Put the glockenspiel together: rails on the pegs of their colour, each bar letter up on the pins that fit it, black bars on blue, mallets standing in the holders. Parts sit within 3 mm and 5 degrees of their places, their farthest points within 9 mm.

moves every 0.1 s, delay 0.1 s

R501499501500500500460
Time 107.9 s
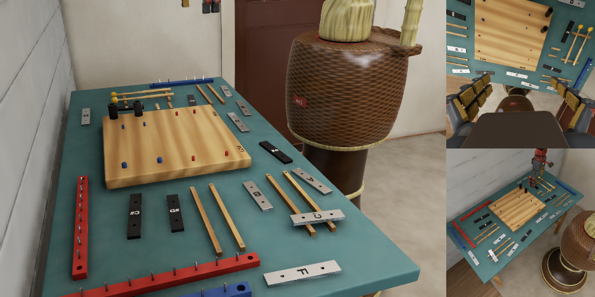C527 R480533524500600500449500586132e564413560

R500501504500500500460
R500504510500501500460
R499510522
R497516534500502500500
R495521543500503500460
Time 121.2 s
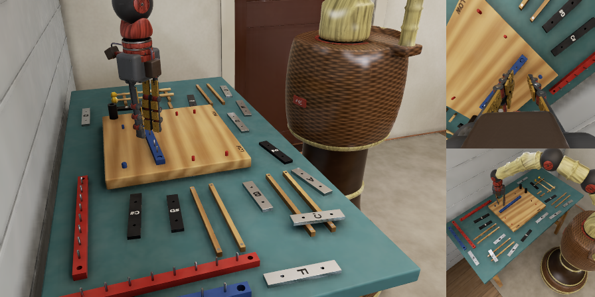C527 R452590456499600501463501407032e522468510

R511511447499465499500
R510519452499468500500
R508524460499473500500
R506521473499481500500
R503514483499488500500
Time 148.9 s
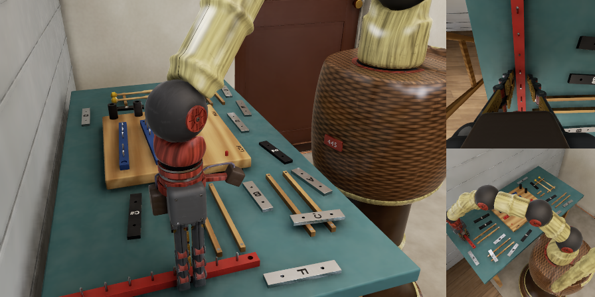C527 R481614370500600501471499596027e536475426

hold
hold
hold
hold
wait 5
R500491501
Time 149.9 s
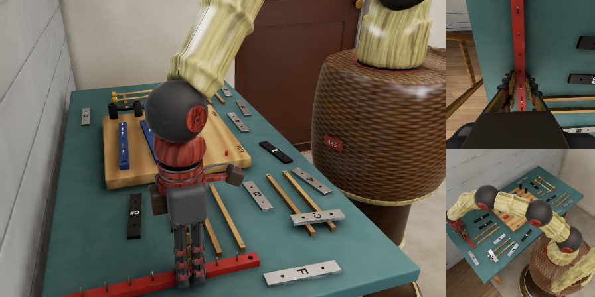C527 R481614370500600501471499596021e536475426

R500483503499501500500
R500474510499503500500
R502472520500507499500
R503472534500512500500
R504477547501517500500
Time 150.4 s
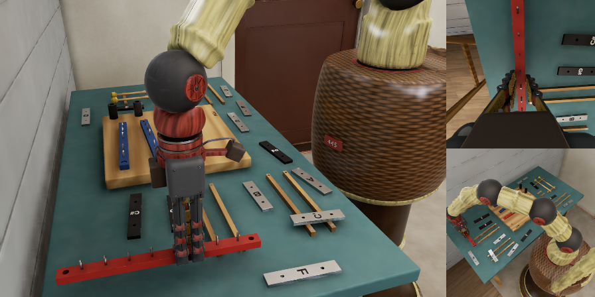C527 R482601380499600499483500599021e538464432

R505481556501520500500
R504481557500521499500
R504482557500521499500
R504483557501520500500
R505484558502520500500
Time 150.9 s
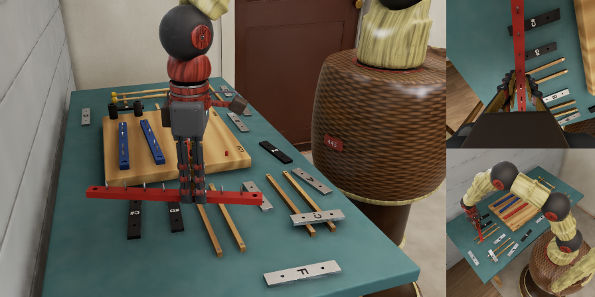C527 R483593406500600499516501599021e541448449

R504485558501521500500
R504488558501522500500
R504492559501521500500
R505497560501521499500
R505499559501522500500
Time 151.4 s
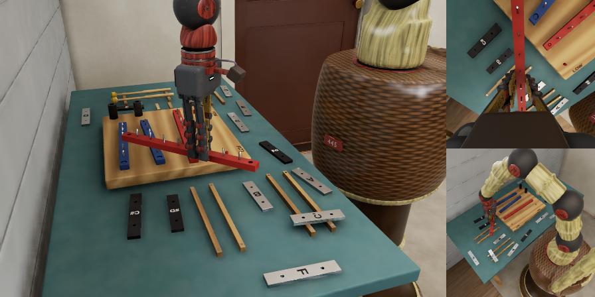C527 R486588439500600499555501583021e544438466

R505501559501522500500
R505502559501521500500
R504503560501521500500
R504503559501521500500
R505505559501522500500
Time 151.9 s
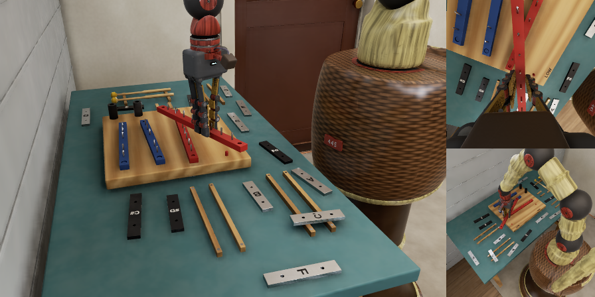C527 R488590466500600499580501560021e544434481

R504507557501521500500
R504516551501518500500
R503523541502515500500
R503524526502510500500
R501519513
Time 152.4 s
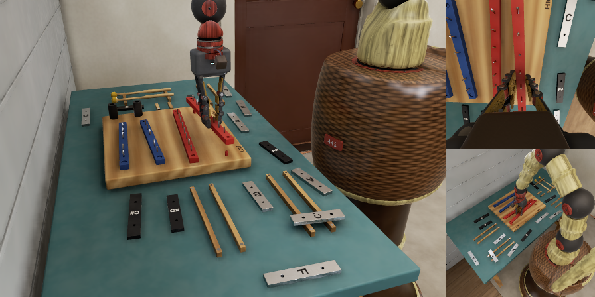C527 R489599490500600500594500533021e540438493

R501510504501501501500
R501504501
hold
hold
R500499500
hold
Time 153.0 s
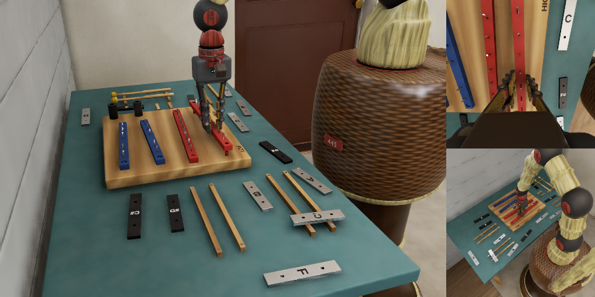C527 R489601490499600501595500533021e538440493

hold
R501499499
hold
hold
hold
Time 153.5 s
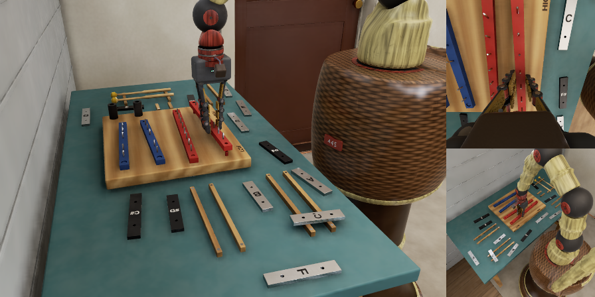C527 R489601490499600501595500533021e538440493

R501500500
R501501499
R501502499
R501503499
R501504500
R501505500
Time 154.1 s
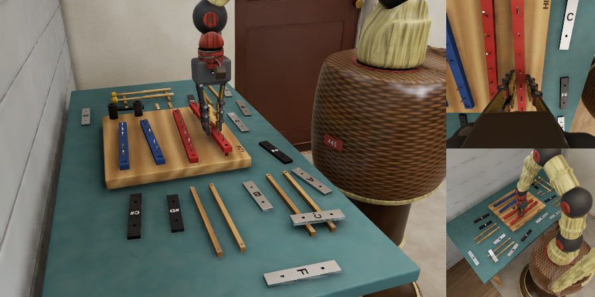C527 R489603490499600501595500533021e537441492

R501505501
R501505500
R501506500500500500500
R501506500
R501504500499500500510
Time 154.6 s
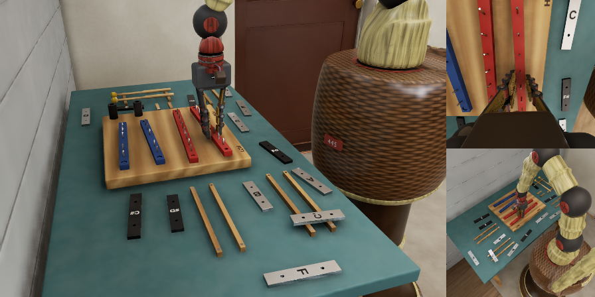C527 R489606490500600501595500532021e535443492

R501502500499500500506
hold
hold
hold
hold
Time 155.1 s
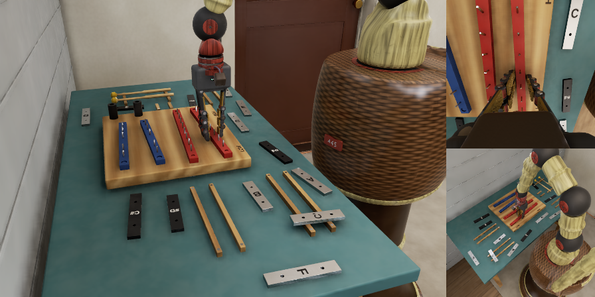C527 R489606490500600500595500532027e535444492

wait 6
R501494500500500500508
R502487501
R501475502
R502468504
R506471511
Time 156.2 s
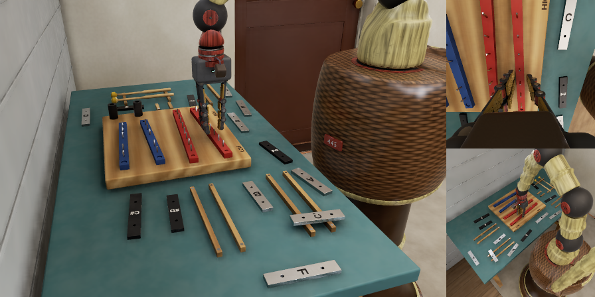C527 R489597491500600500595501532035e540437493

R511480521500501500500
R516488533
R518493542500502499500
R521501546
R522507547e501499525
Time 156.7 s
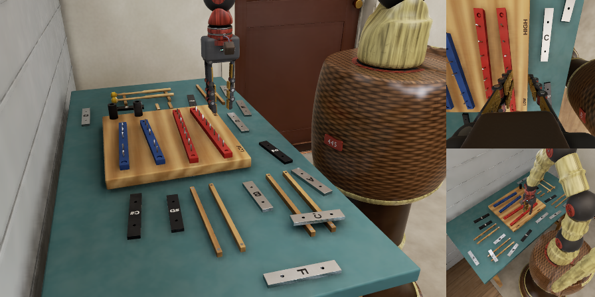C527 R497592508500600499595500530035e548432503

R522514546501501500500
R521519544501502500500
R519523538
R515522532501501500500
R512519522
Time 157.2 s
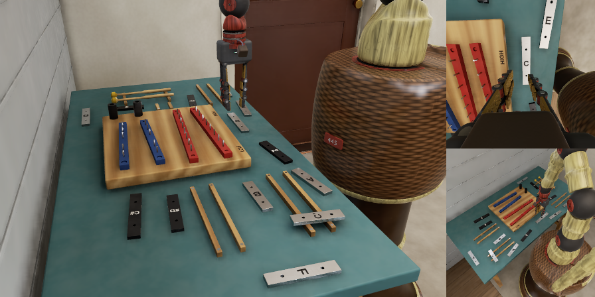C527 R507602530500600499596500528035e546436516

R508513514
R503506506
hold
hold
hold
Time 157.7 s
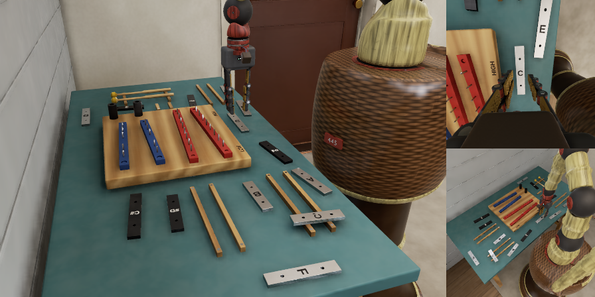C527 R508605532500600500596500528035e544439519

R501506500
R501512500
R501518500
R500519501
R501517501
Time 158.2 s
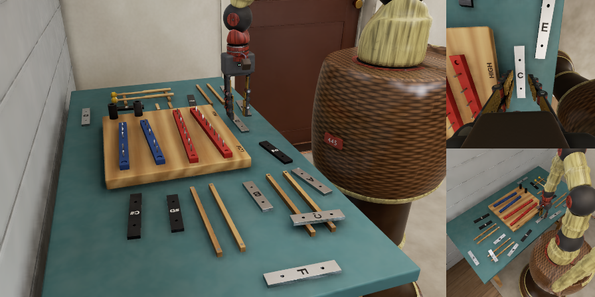C527 R508611533500600500596500528035e540444521

R501512500
hold
hold
hold
R501499500500500500480
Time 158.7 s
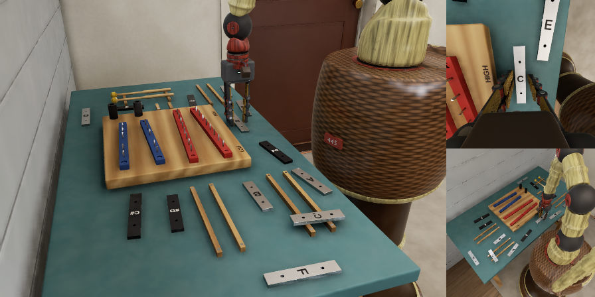C527 R508614533500600500596500528035e538447521

hold
hold
hold
hold
hold
hold
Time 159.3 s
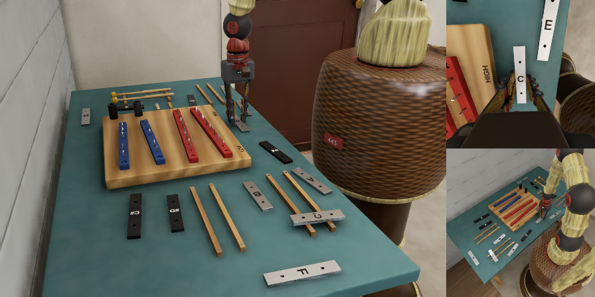C527 R508614533500600500596500528024e538447521

hold
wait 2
R501493500
R500485499
R499473494500496501500
R497465486500491500500
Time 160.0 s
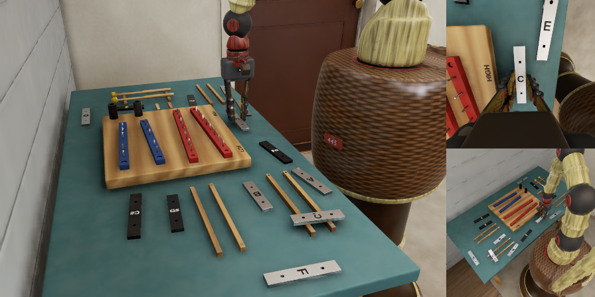C527 R507611532500600500596500529024e541442520

R492463473500482500500
R488466462500474500500
R486470454500469500500
R485473452499467500500
R485482449499465499500
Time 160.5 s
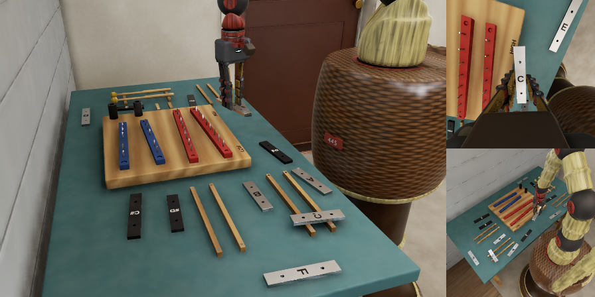C527 R502593515500600501577499564024e549431505

R483490447499464499500
R483497446499463500500
R483500446498463500500
R483502446498463500500
R483505446499463500500
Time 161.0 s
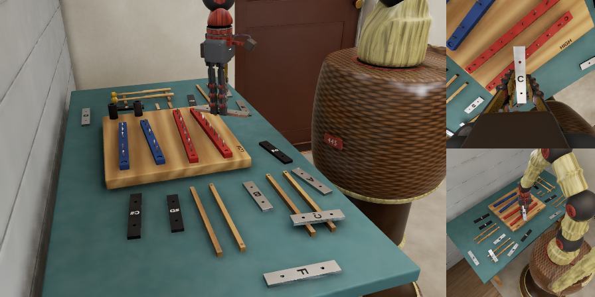C527 R493590488500600501523499597024e546432490

R484508450499466501500
R487510458499471501500
R492512472499480500500
R496513485499489500500
R499509495
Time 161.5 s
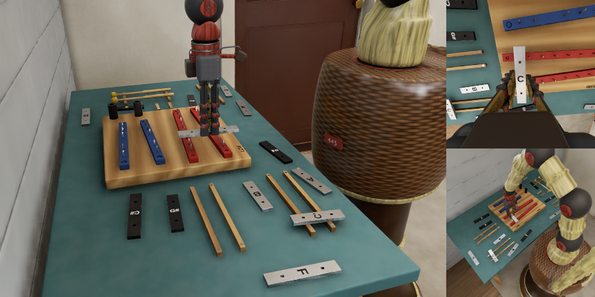C527 R487595467500600501474499597024e540438480

hold
hold
hold
hold
R501501500
R501501500500500499500
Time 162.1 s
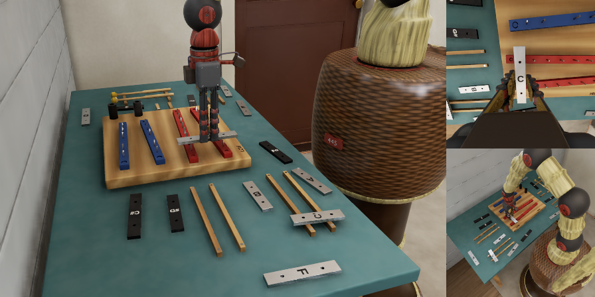C527 R486596467500600501472499596024e539438480

R501503501
R500504501
R500505500
R500504500
R501504500
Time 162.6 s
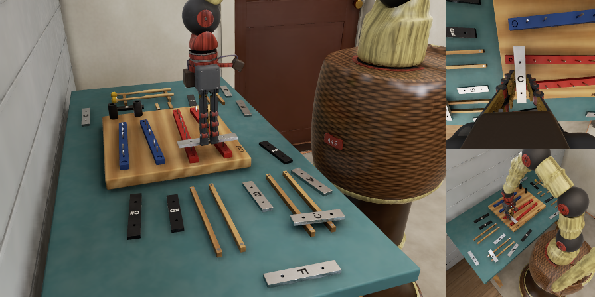C527 R486599466501600501472500596024e537440479

R501505501
R501505501
R501505500
R501504500
R501504500500500500510
